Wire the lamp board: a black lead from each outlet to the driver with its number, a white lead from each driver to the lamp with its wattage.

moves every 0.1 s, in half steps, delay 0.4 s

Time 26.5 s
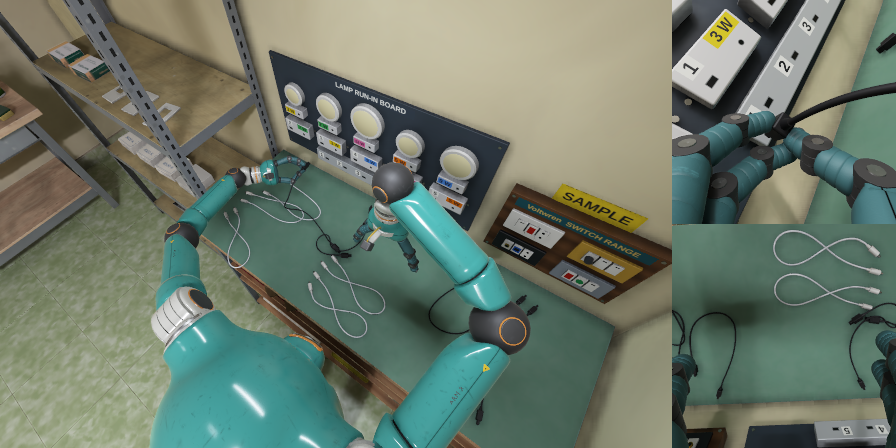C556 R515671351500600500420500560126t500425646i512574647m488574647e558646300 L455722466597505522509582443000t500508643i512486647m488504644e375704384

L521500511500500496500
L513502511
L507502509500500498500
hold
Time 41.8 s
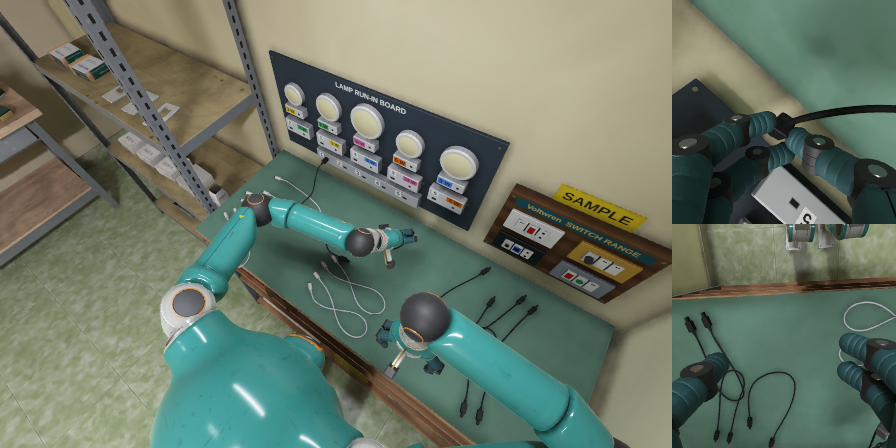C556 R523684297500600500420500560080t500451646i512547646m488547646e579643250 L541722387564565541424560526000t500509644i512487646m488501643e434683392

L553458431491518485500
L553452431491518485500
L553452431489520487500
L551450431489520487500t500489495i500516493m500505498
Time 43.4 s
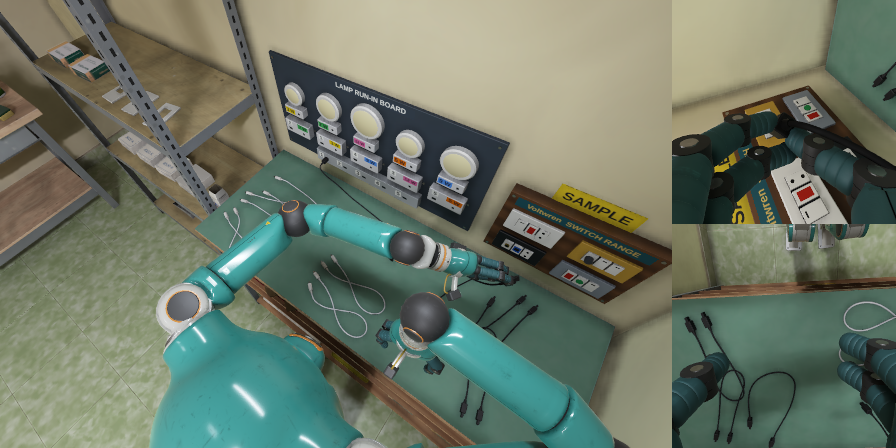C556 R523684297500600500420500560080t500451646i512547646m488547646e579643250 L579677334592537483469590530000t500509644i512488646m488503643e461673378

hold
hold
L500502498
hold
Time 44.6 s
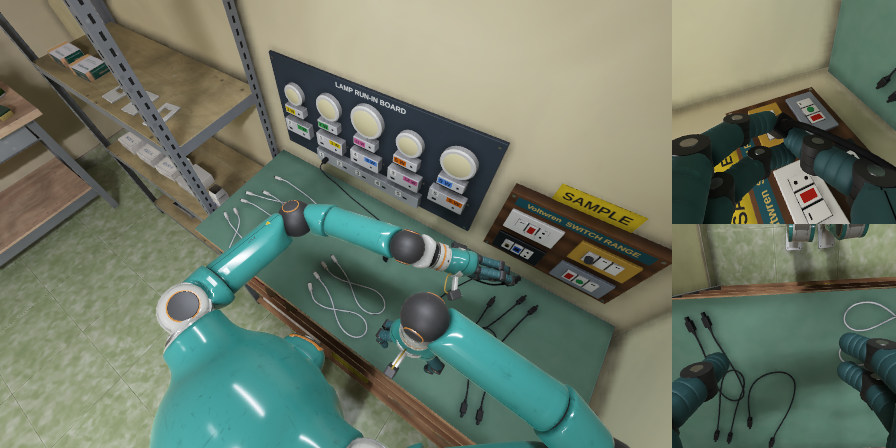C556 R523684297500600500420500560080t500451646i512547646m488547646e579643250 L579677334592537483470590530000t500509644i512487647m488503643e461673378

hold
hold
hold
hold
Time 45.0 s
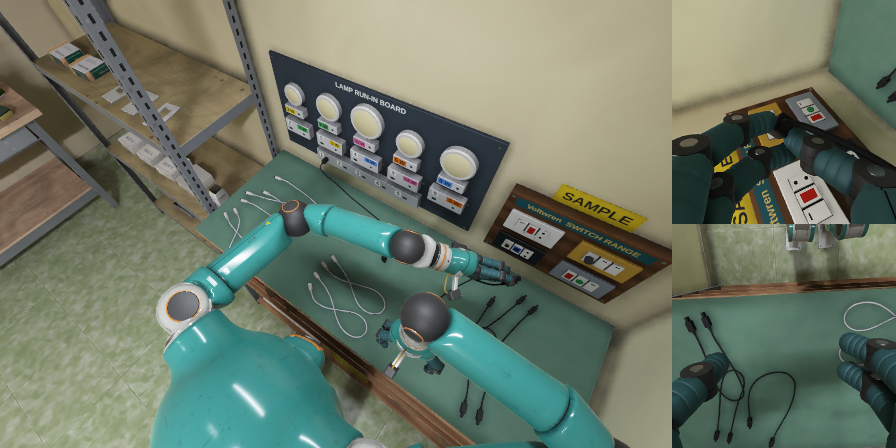C556 R523684297500600500420500560080t500451646i512547646m488547646e579643250 L579677334592536483470590530000t500509644i512487647m488503643e461673378

hold
L502500498
L505502492500502498500
L505504490
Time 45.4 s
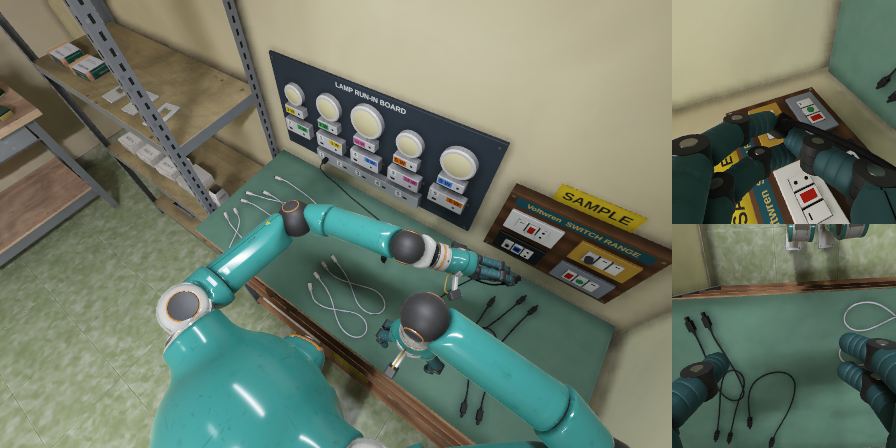C556 R523684297500600500420500560080t500451646i512547646m488547646e579643250 L579677334592536483470590530000t500509644i512487647m488503643e461673378

L505506490498502498500
L505504490498502498500
L505504490500502498500
L505504488500502498500
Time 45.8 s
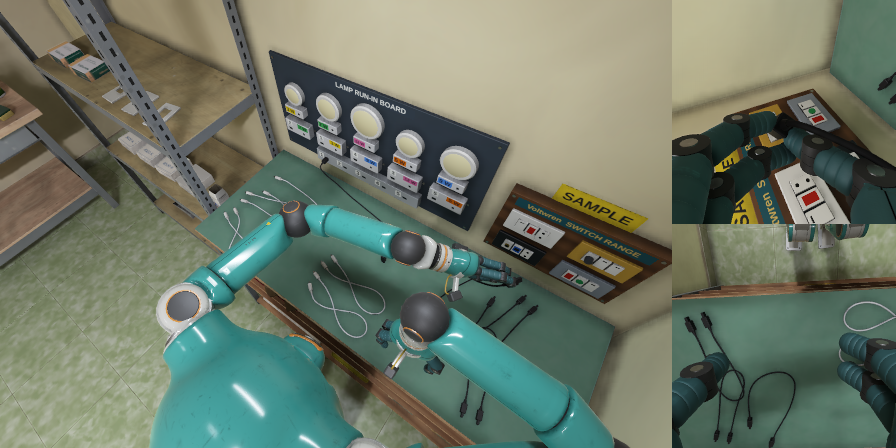C556 R523684297500600500420500560080t500451646i512547646m488547646e579643250 L580677333592536483471591531000t500509644i512487647m488503643e462674377

L507506488
L507504490
L505504490498502498500
L505504490
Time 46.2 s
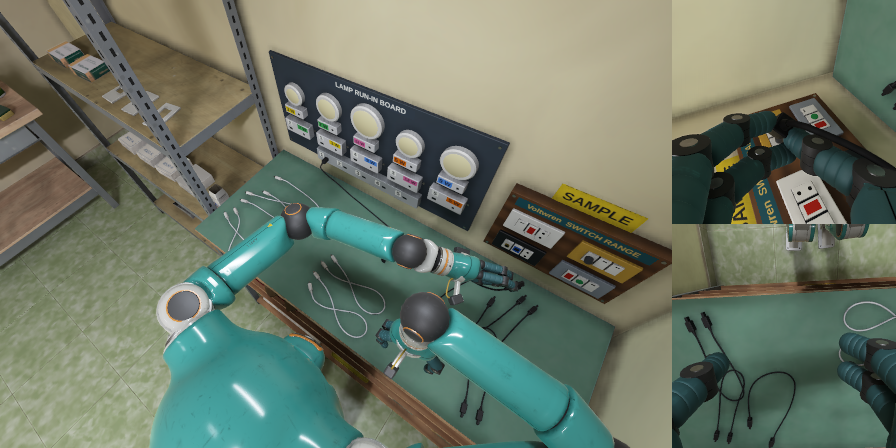C556 R523684297500600500420500560080t500451646i512547646m488547646e579643250 L581678331592534481473591531000t500509644i512487647m488503643e463675376

L505504490
L505504488500502498500
L505504490
L505504490
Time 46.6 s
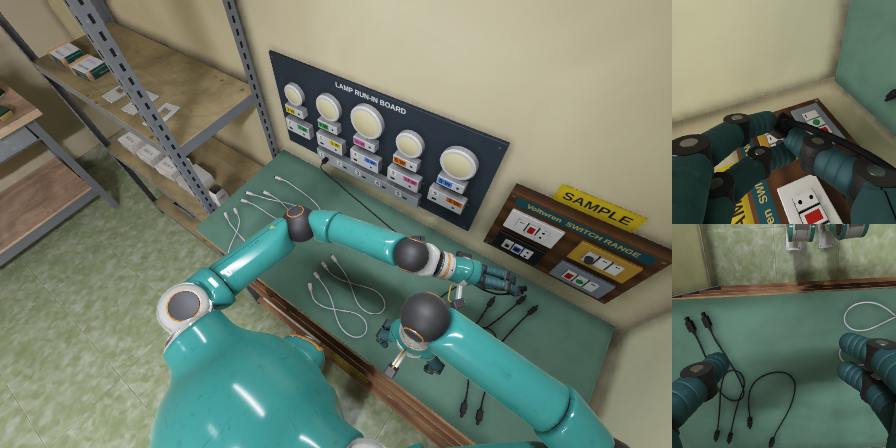C556 R523684297500600500420500560080t500451646i512547646m488547646e579643250 L582679329592533479474592530000t500509644i512487647m488503643e464676375

L505504490
L505504490500502498500
L505504490
L507504490
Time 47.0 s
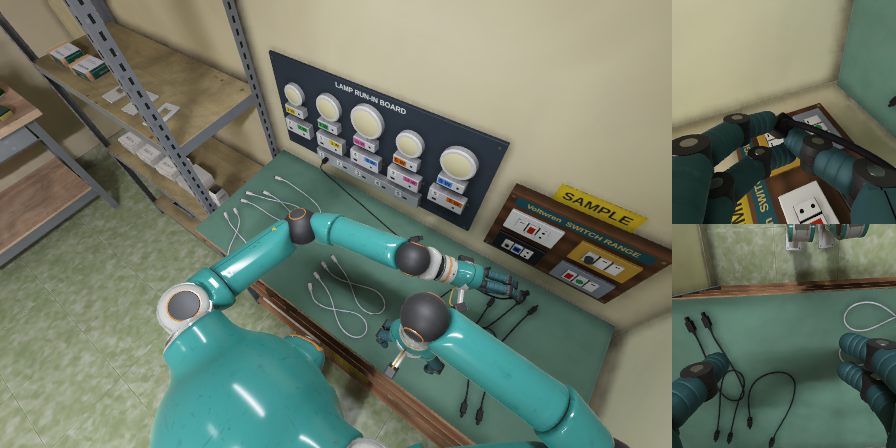C556 R523684297500600500420500560080t500451646i512547646m488547646e579643250 L583680326592532479475592530000t500509644i512487647m488503643e465677374

L507504490498502498500
L505504490
L505506490
L505504490
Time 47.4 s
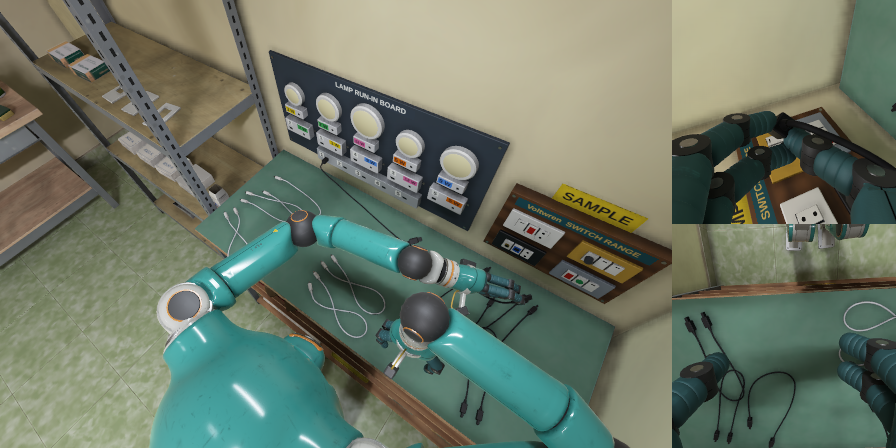C556 R523684297500600500420500560080t500451646i512547646m488547646e579643250 L584681324592531478476592531000t500509644i512487647m488503643e466678373

L505504490500502498500
L505504490
L505506490
L505504490
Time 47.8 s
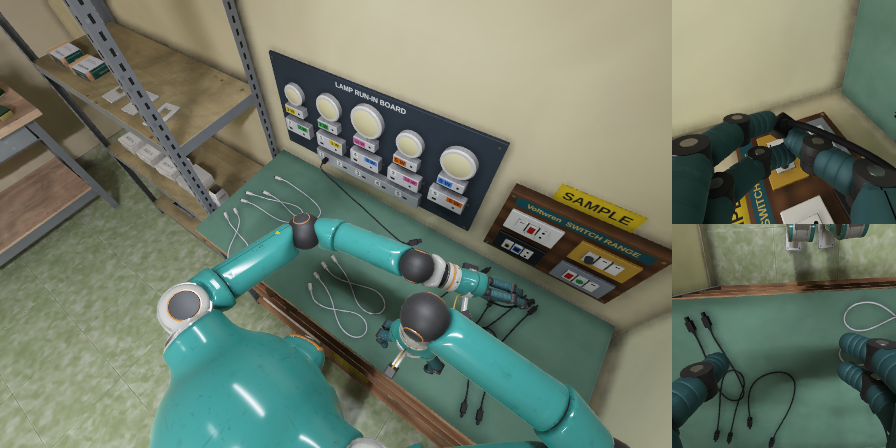C556 R523684297500600500420500560080t500451646i512547646m488547646e579643250 L585682322592530477477593530000t500509644i512487647m488503643e467679371

L505504490498502498500
L505504488
L505504488
L505502490
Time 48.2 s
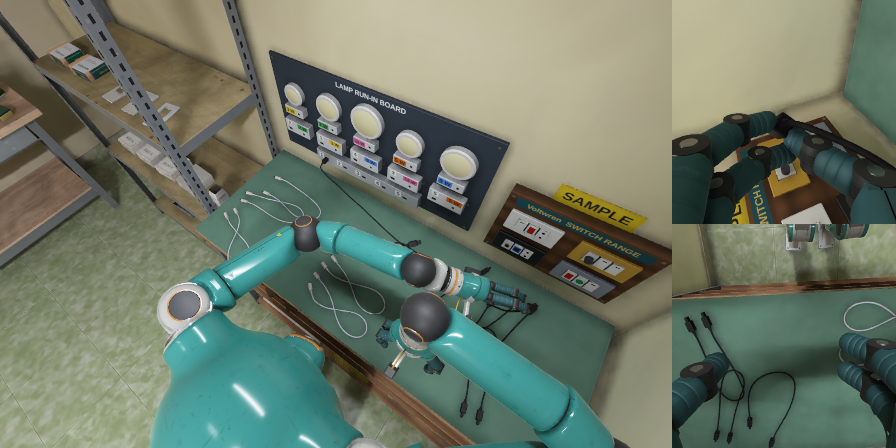C556 R523684297500600500420500560080t500451646i512547646m488547646e579643250 L586683320592530476478593531000t500509644i512487647m488503643e468681370

L505504490500502498500
L505504490
L507504490
L507504490
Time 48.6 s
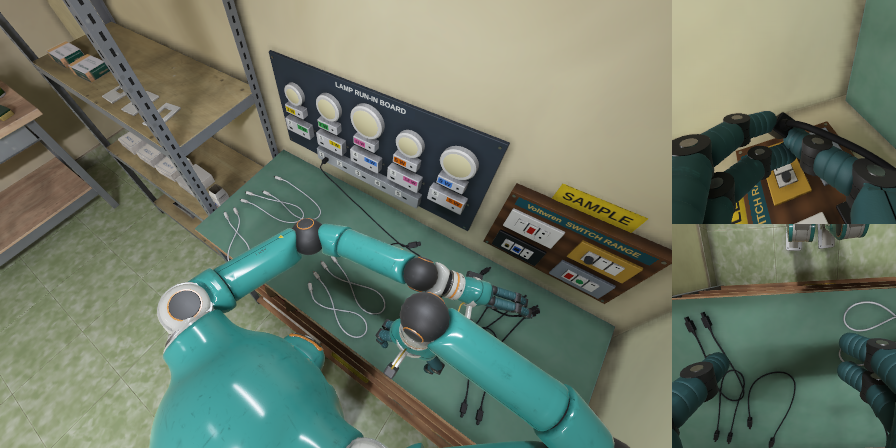C556 R523684297500600500420500560080t500451646i512547646m488547646e579643250 L587683318592529475480593530000t500509644i512487647m488503643e469682369

L505504490498502498500
L505504490
L505504490
L505504488
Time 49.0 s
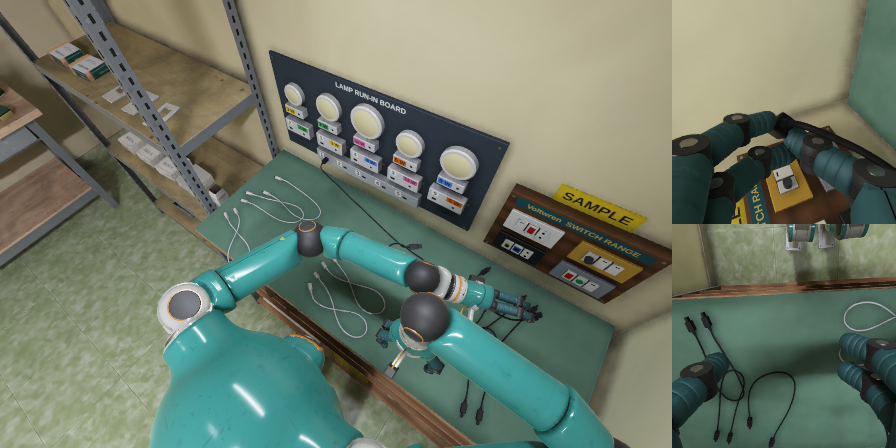C556 R523684297500600500420500560080t500451646i512547646m488547646e579643250 L588684316592528474481593530000t500509644i512487647m488503643e470682367

L505504490500502498500
L505504490
L505504490
L505504490
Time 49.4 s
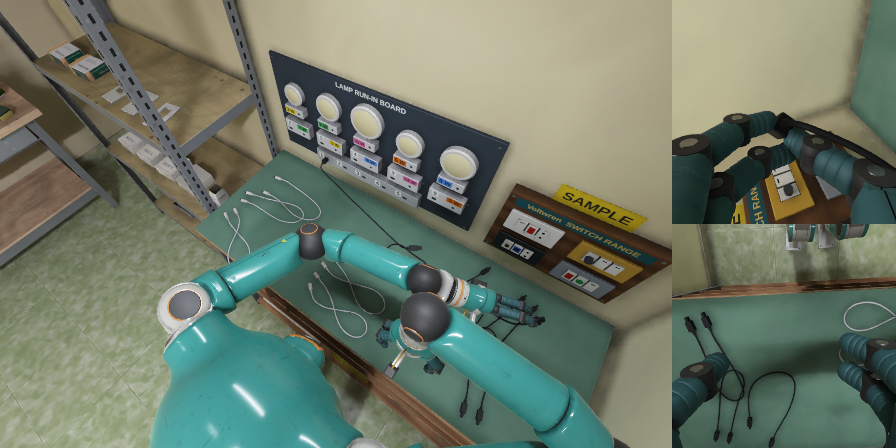C556 R523684297500600500420500560080t500451646i512547646m488547646e579643250 L589685314592527473482594530000t500509644i512487647m488503643e471684366

L507504490
L507504490498502498500
L505504490
L505506490
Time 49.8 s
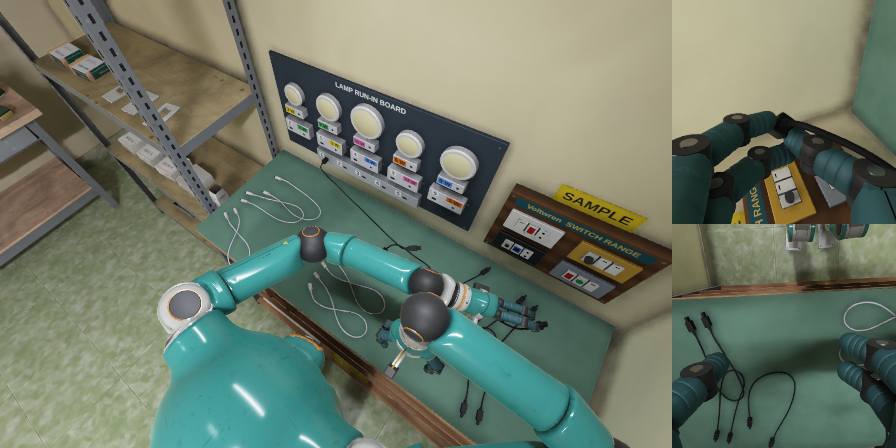C556 R523684297500600500420500560080t500451646i512547646m488547646e579643250 L590686312592526472483594530000t500509644i512487647m488503643e472684364

L505504490500502498500
L505502490
L505504488
L505504488
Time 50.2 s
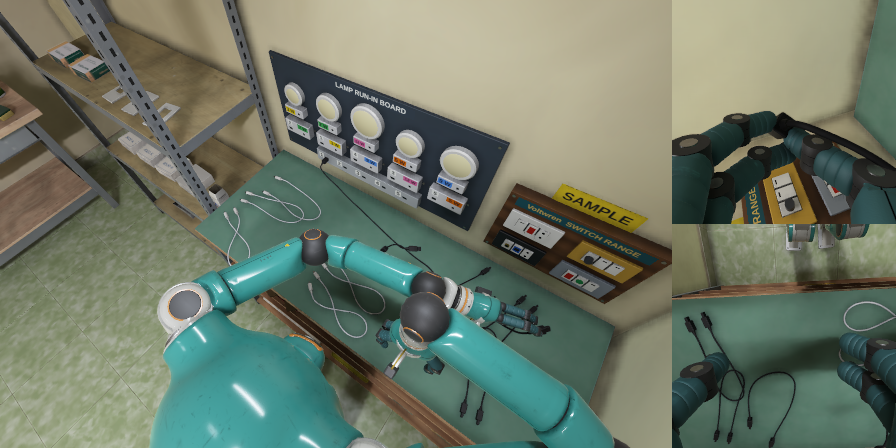C556 R523684297500600500420500560080t500451646i512547646m488547646e579643250 L591687309592525471484594530000t500509644i512487647m488503643e472686363

L505502492
hold
L500500500
hold
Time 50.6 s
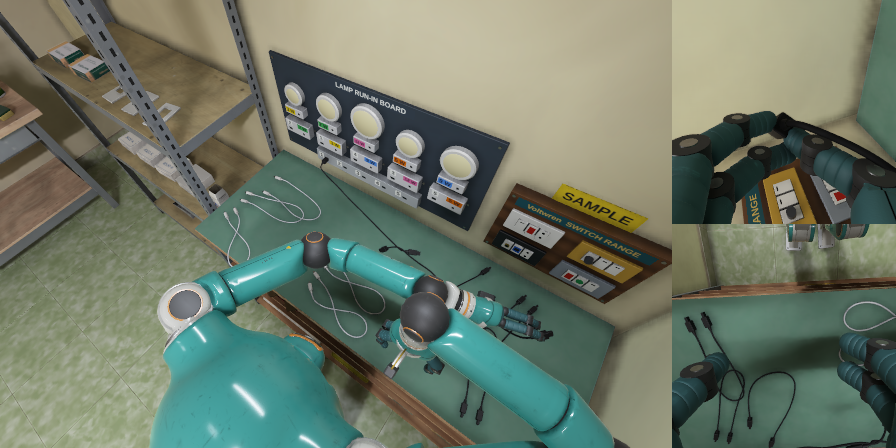C556 R523684297500600500420500560080t500451646i512547646m488547646e579643250 L592688307592524470485594530000t500508644i512487647m488503643e473686361

hold
hold
hold
hold
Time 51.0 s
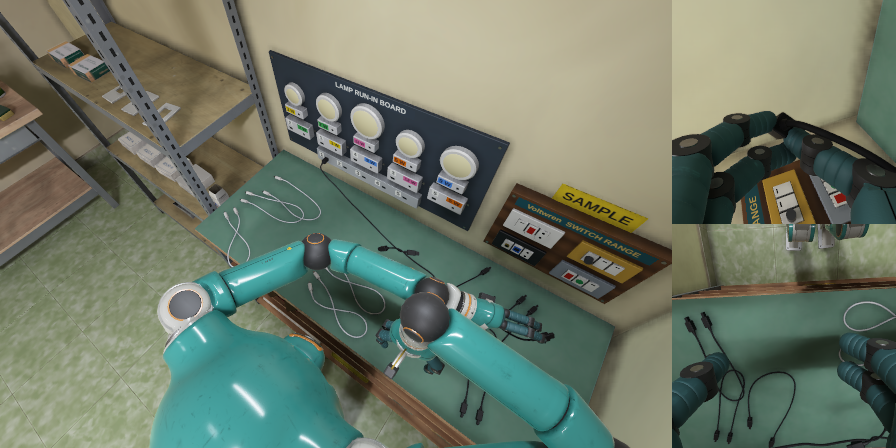C556 R523684297500600500420500560080t500451646i512547646m488547646e579643250 L592688307592524470485594530000t500508644i512487647m488503643e474686361

L502500498500502498500
L504504496
L505506492
L503508490498502498500
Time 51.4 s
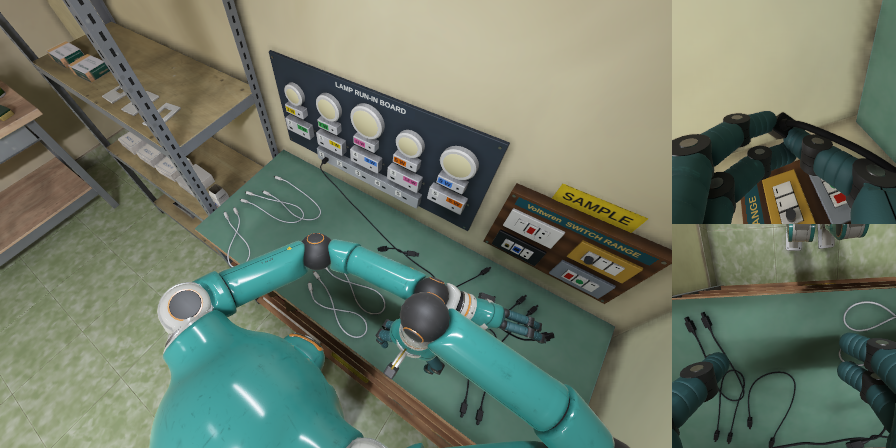C556 R523684297500600500420500560080t500451646i512547646m488547646e579643250 L592688307592524470485594530000t500508644i512487647m488503643e474686361

L505506490
L505508492
L505506492500502500500
L505508492
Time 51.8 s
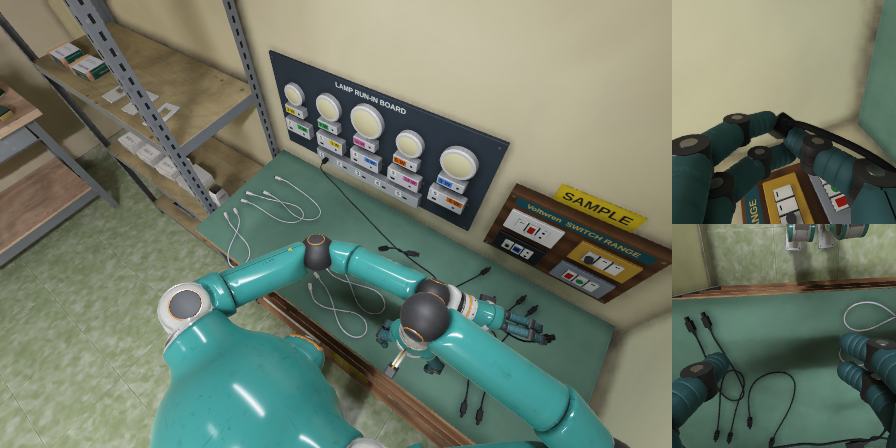C556 R523684297500600500420500560080t500451646i512547646m488547646e579643250 L593689305592523468487595530000t500508644i512487647m488503643e474687360

L505506490500502498500
L505508490
L505508492
L505508492
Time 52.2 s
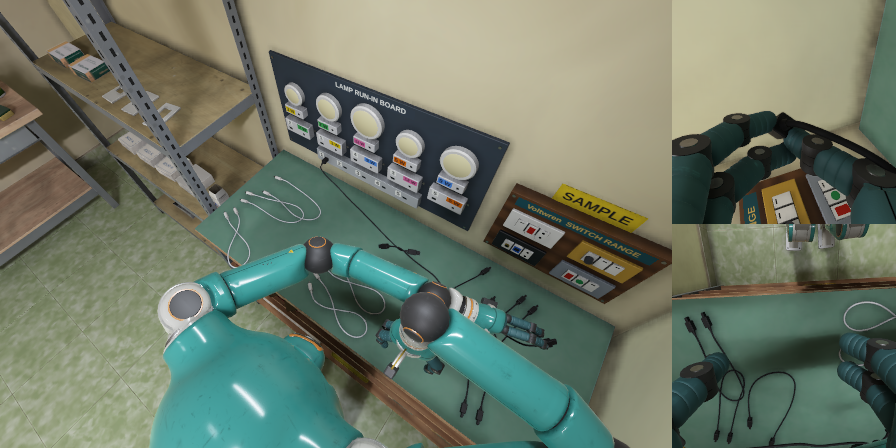C556 R523684297500600500420500560080t500451646i512547646m488547646e579643250 L594691304592522467488595530000t500508644i512487647m488503643e475688358

L505506492498500498500
L505506492498502498500
L505506492
L505506490
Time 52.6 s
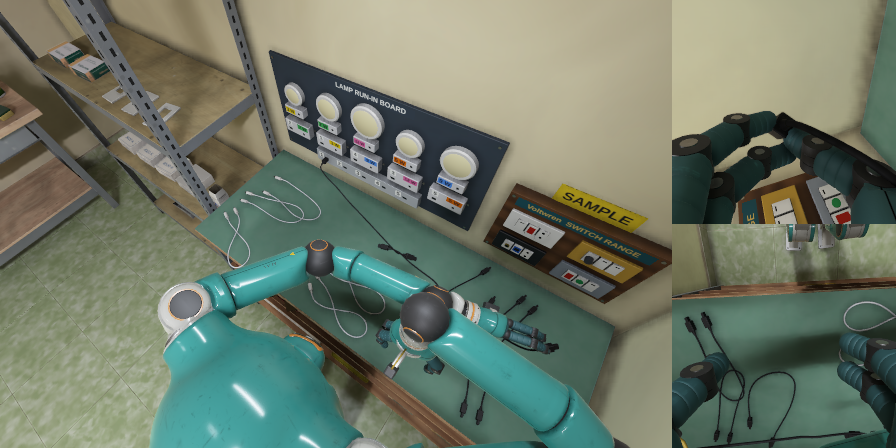C556 R523684297500600500420500560080t500451646i512547646m488547646e579643250 L595692302592522467488595530000t500508644i512487647m488503643e475689357

L505506490
L507506492500500498500
L507506492500502498500
L505508492
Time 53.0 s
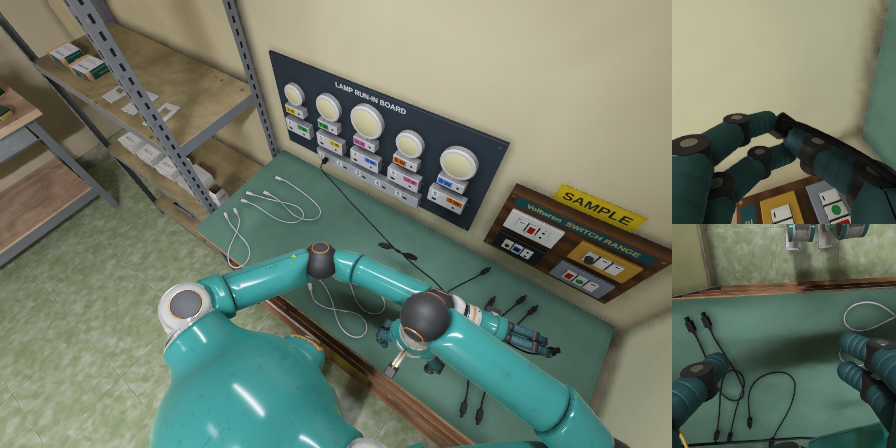C556 R523684297500600500420500560080t500451646i512547646m488547646e579643250 L596694300592521466490595529000t500508644i512487647m488503643e476690355

L505506492
L505506490498500498500
L505506490
L505508492500502500500
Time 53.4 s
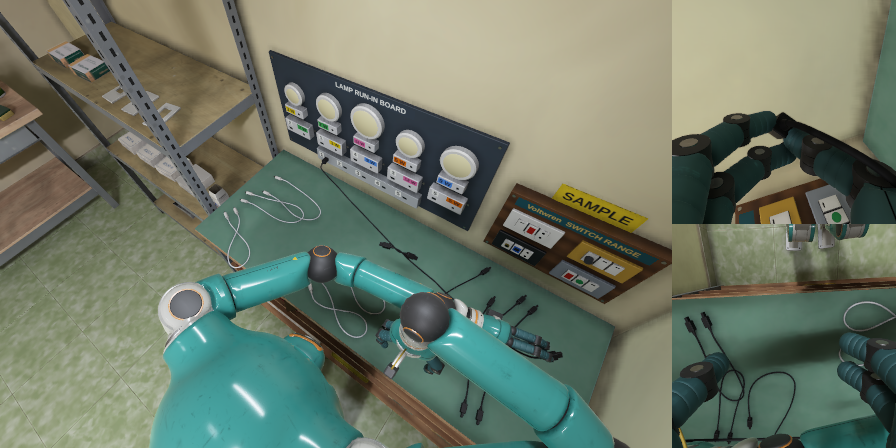C556 R523684297500600500420500560080t500451646i512547646m488547646e579643250 L597695299591520465491595529000t500508644i512487647m488503643e477690353

L505508492500502500500
L505506492
L505506490
L505506492500500498500
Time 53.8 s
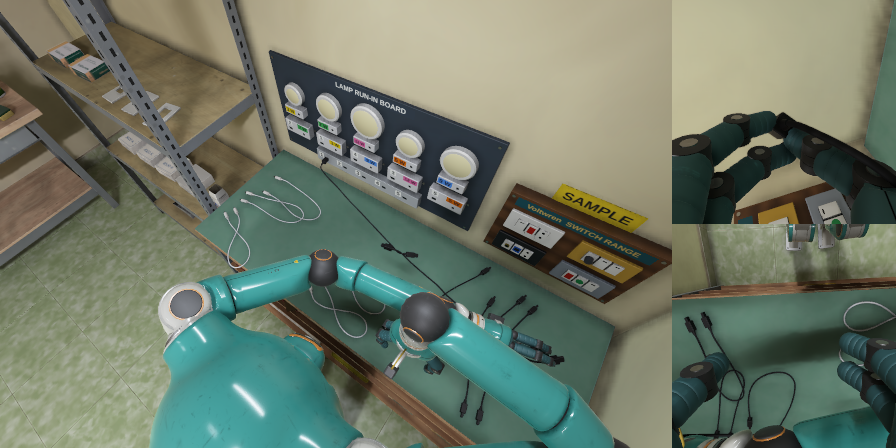C556 R523684297500600500420500560080t500451646i512547646m488547646e579643250 L598697297591519464492595529000t500508644i512487647m488503643e477691352

L505508492
L505508492
L505506492500502500500
L504506494i500519492m500509495
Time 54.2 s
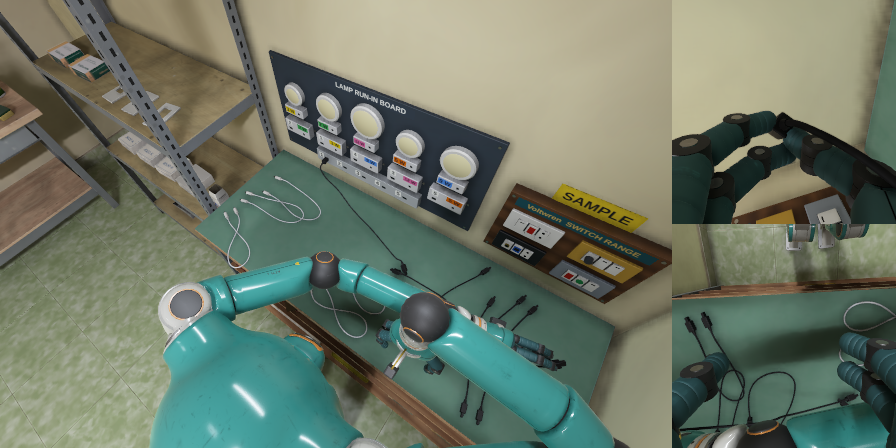C556 R523684297500600500420500560080t500451646i512547646m488547646e579643250 L598698295591518463493595529000t500508644i512487647m488503643e478692350

L504506494498502498500
L505508492
L505508492
L505506490
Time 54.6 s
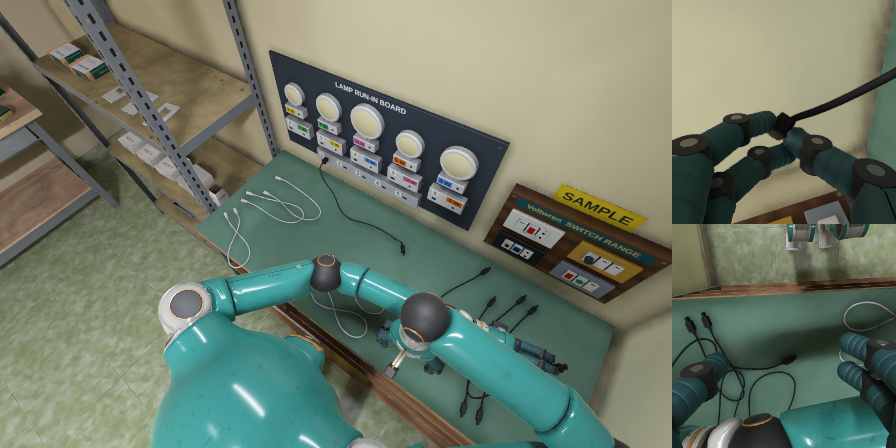C556 R523684297500600500420500560080t500451646i512547646m488547646e579643250 L599699293591518463493595529000t500508644i512487647m488503643e479692348

L505506492500502498500
L504506494
L505506492
L503508490
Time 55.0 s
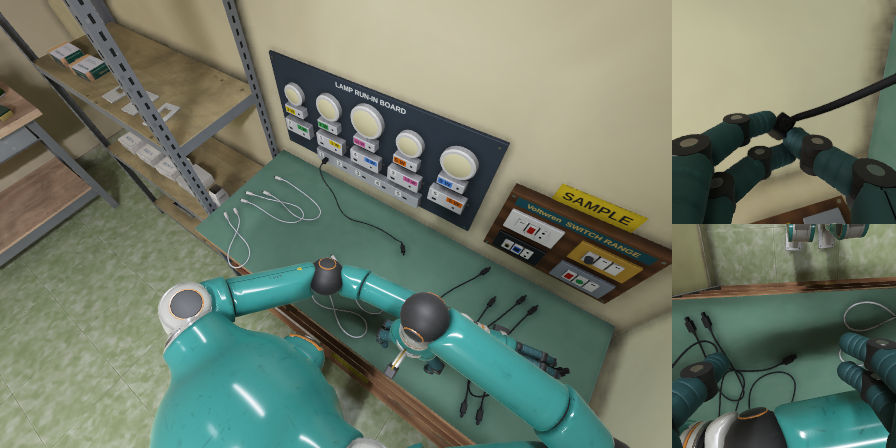C556 R523684297500600500420500560080t500451646i512547646m488547646e579643250 L600701291591517462494596528000t500508644i512487647m488503643e480693346

L503508492500502500500
L505506492
L505504492500500498500
L505506492500500498500
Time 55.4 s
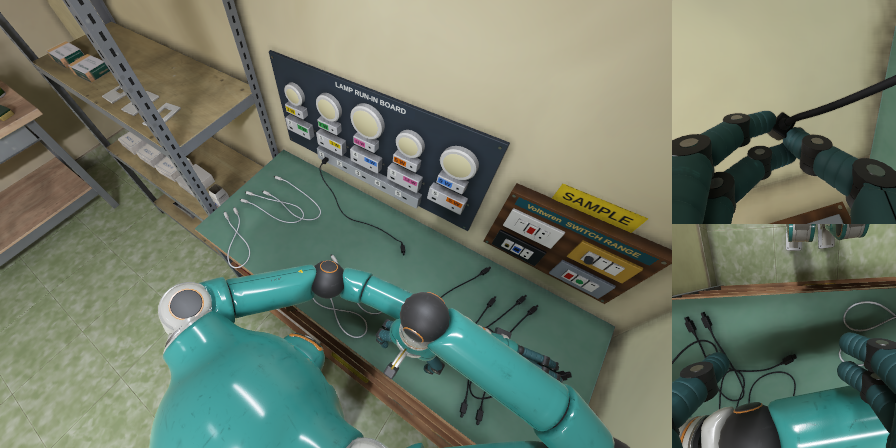C556 R523684297500600500420500560080t500451646i512547646m488547646e579643250 L601703289591516461495596528000t500508644i512487647m488503643e480693344

L505508492
L505506492500502500500
L505506492498502498500
L505506492498502498500
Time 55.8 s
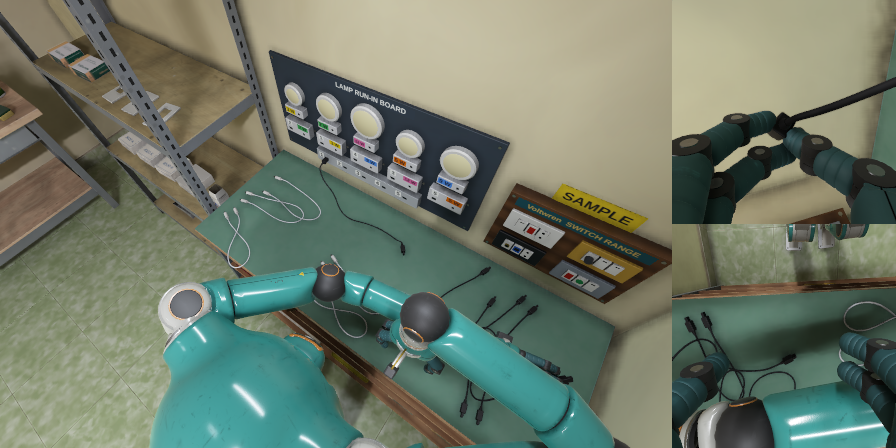C556 R523684297500600500420500560080t500451646i512547646m488547646e579643250 L602704288591515460496596528000t500508644i512487647m488503643e481694342

L505508492
L505506492500502498500
L505506492
L502506494500502498500
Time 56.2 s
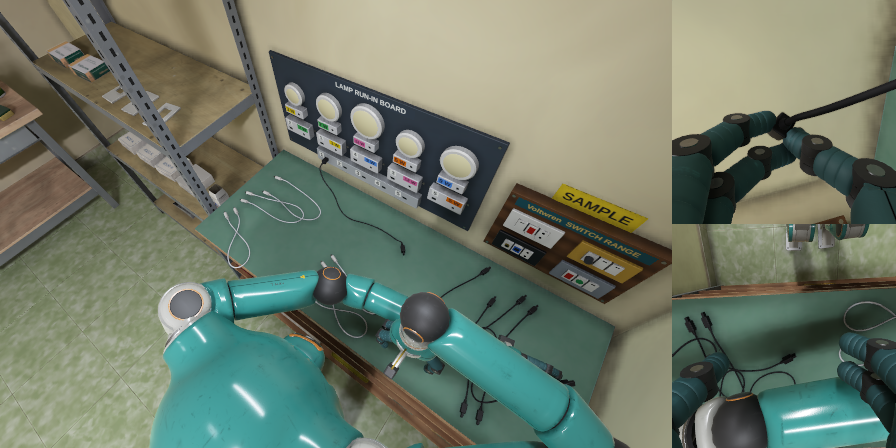C556 R523684297500600500420500560080t500451646i512547646m488547646e579643250 L603705286590514459498596528000t500508644i512487647m488503643e482693339

hold
hold
hold
hold
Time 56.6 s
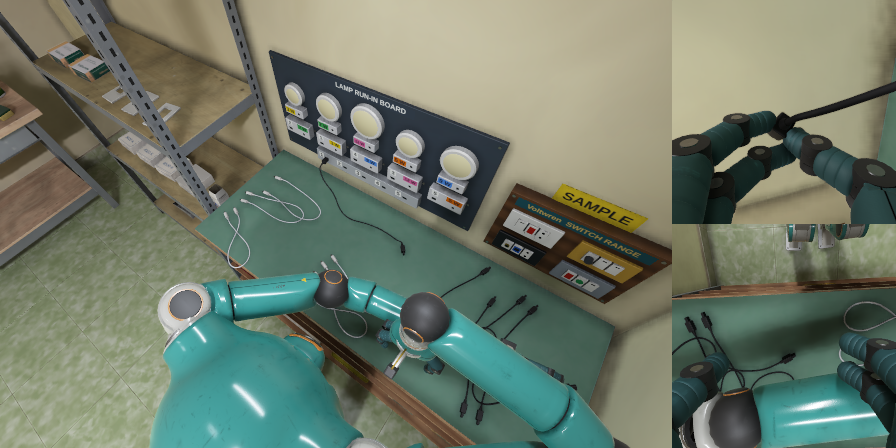C556 R523684297500600500420500560080t500451646i512547646m488547646e579643250 L604707284590512458500596528000t500508644i512487647m488503643e483692337

hold
hold
L500490504
L497480510500500502500
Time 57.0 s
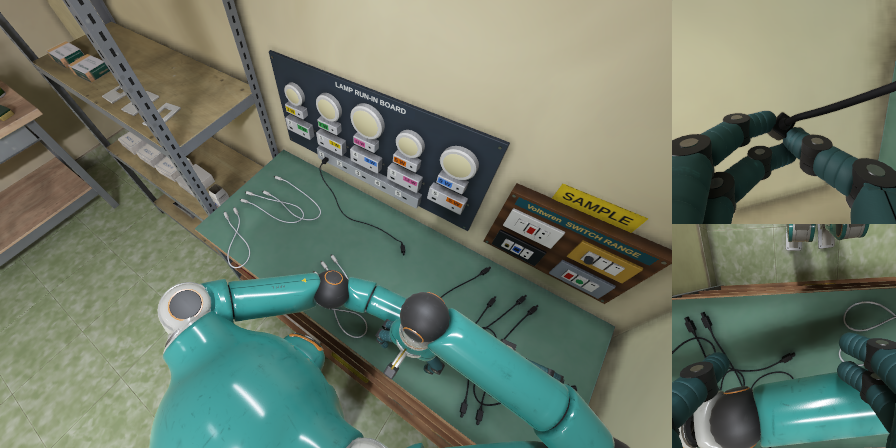C556 R523684297500600500420500560080t500451646i512547646m488547646e579643250 L604707284590512458500596528000t500508644i512487647m488503643e483692337

L493468518502496504500
L488456525506494506500
L484440535507492509500
L479424545509490511500e492442556
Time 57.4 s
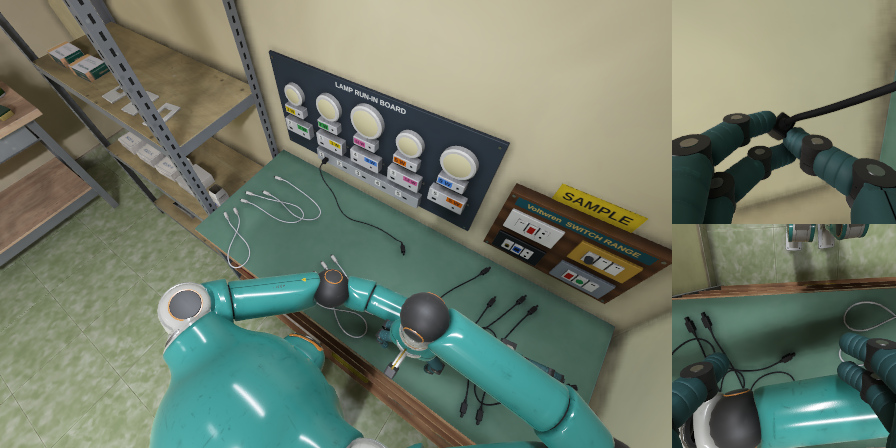C556 R523684297500600500420500560080t500451646i512547646m488547646e579643250 L604705285590513458499596528000t500508644i512487647m488503643e483691339

L474416552509490511500e490428557
R500500500500500498500 L470412556509490511500
L466414556509490511500
L464416558509490511500
